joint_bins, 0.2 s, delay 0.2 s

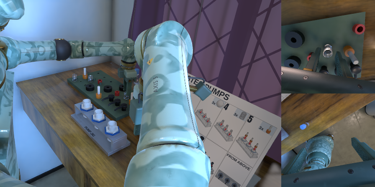R joints 125 53 -82 116 -117 134 -163, 441 -233 283, 0 0 -100, 0 -100 0, 110. L joints 85 45 -65 69 112 -116 57, 622 365 62, 0 0 -100, -5 -100 0, 36. Torso joints 200. Base. Camera 259 -546 614, 37 78 -50, 92 -39 8

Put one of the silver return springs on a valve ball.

128 128 128 128 128 128 128 255 128 128 128 128 128 128 128 83 128 128 128 128
